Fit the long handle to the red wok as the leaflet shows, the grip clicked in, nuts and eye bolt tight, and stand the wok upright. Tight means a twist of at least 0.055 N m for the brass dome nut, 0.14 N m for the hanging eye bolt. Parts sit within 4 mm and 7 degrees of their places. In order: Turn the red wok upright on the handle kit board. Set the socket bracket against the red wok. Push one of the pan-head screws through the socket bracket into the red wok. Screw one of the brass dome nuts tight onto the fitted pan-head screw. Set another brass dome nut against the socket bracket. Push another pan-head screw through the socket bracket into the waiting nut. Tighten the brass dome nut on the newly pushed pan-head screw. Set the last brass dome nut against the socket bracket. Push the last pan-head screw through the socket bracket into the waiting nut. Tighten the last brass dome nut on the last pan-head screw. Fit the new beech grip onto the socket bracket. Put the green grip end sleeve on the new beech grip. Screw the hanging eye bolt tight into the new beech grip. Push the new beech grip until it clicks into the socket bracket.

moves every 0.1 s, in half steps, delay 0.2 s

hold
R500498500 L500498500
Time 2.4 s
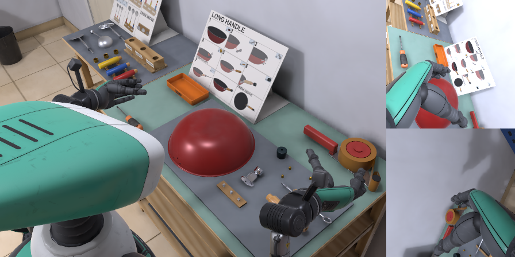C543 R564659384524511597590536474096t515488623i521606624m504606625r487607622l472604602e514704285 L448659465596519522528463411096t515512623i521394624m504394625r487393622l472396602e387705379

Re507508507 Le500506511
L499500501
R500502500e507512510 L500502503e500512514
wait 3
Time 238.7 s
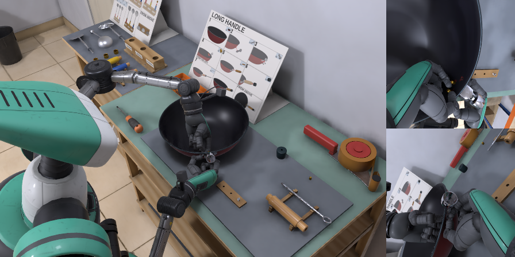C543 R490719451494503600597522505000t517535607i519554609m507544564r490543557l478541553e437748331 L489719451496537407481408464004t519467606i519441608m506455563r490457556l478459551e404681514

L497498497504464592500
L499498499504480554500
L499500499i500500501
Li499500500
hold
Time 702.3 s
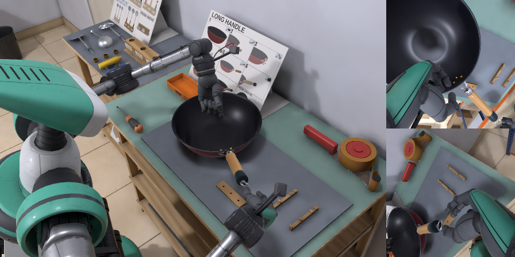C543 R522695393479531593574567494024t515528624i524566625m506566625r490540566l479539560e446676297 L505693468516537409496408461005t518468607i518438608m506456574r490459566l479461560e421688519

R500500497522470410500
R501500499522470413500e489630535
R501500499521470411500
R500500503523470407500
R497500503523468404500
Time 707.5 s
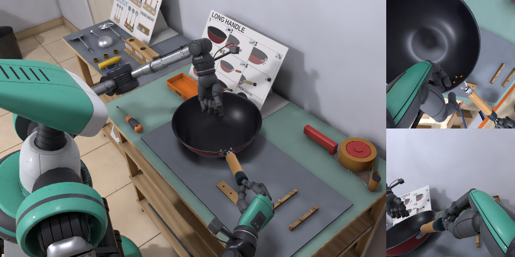C543 R518697400482531593589465529000t514538624i525551626m506552625r490541557l479541552e438713303 L505693468516537409496408461005t518468607i518438608m506456574r490459566l479461560e421688519

R500500506484524576500
R500502503483526582500
R501502501480530590500
R501502501479534597500
R500502503479534600500
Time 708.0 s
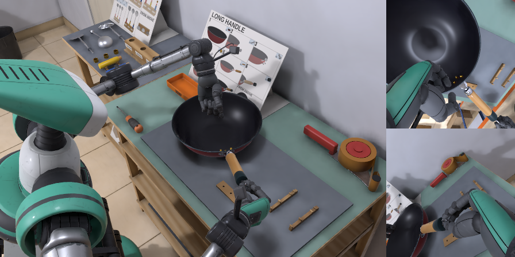C543 R519697400481531593593537506000t514538624i525551626m506552625r490543556l478542551e443682295 L505693467516538409496408461005t518468607i518438608m506456574r490459566l479461560e421688519

R499500501479534600500e554408551
R500500500479532600500
R500500500480532601500
R500498503480532601500
R500496503485526583500
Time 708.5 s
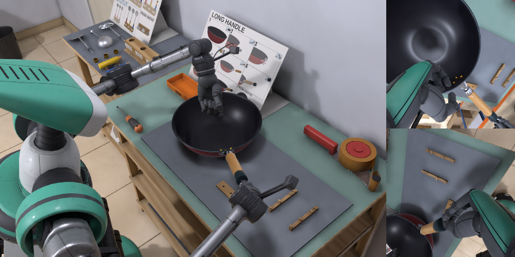C543 R519698401483532593525593473000t514538624i525550626m506551624r490543556l478542551e456659306 L505693468516538409496408461005t518468607i518438608m506456574r490459566l479461560e421688519

R499496501493514542500
hold
R499494496501500501500t505515495i497492497m500494498
hold
R501496499t505514495i496491496
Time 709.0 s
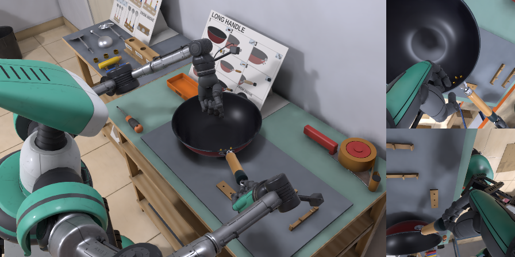C543 R519698401482532593468587464000t513539624i525550626m506551625r490543556l478542551e465650318 L506693468516538409496408461005t518468607i518438608m506456574r490459566l479461560e421688519

Rt503508497i498494498m499496498
Rt500501500i500499500m499500500
Rt500499500i501500500m500501500
Rt500498500i500501500m500501500
Rt500498500i501505501m500502499
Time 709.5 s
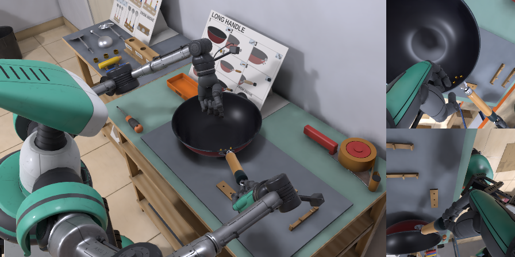C543 R519698401482532593467587464000t513539624i525552626m507553626r490543556l478542551e465650319 L505693468516538409496408461005t518468607i518438608m506456574r490459566l479461560e421688519

Rt500497500i500504500m500502499
Rt501492500i500514499m500509499r500499502l500499501
Rt501489500i500519498m500514498r500498506l501498505
Rt501492500i499516497m499511499r500499505l500498504
Rt501497500i499506499m499504500r500499503l501498504
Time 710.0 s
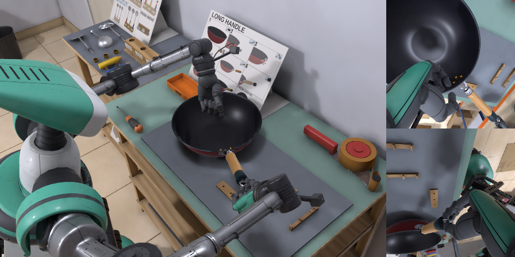C543 R519698401482532593467588464011t514533624i525558627m507560625r490542557l478541551e465650318 L505693468516538409496408461005t518468607i518438608m506456574r490459566l479461560e421688519

Ri499498501r500500502l500499504
Rl501499504
Rr500500502l500500503
Rr500500502
hold
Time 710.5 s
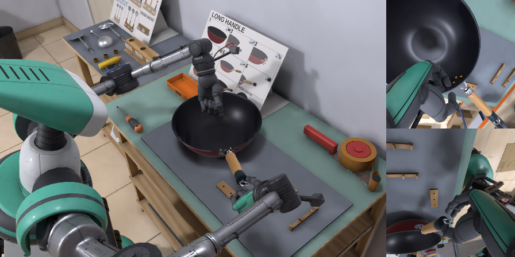C543 R519698401482532593467587464024t515528624i523567626m506567625r490541563l479539559e465650318 L505693468516538409496408461005t518468607i518438608m506456574r490459566l479461560e421688519

Rr500500502
R500496492
R504492477
R505488468505494482500r500499501
R505490468513480444500
R502492476518470414500
R500494489518468403500
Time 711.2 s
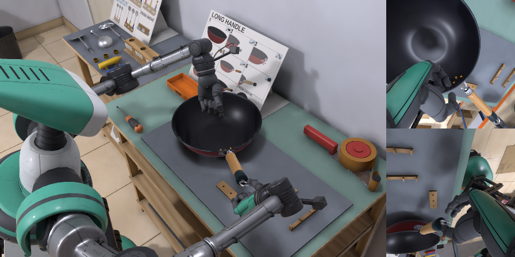C543 R520696397482531593472589465024t515528624i523566626m506567625r490541565l478539559e463651316 L505693468516537409496408461005t518468607i518438608m506456574r490459566l479461560e421688519

R500496497519468400500
R500498500520468402500
R499498501520468402500
R497498500520468402500e447602470
R497496500521468403500
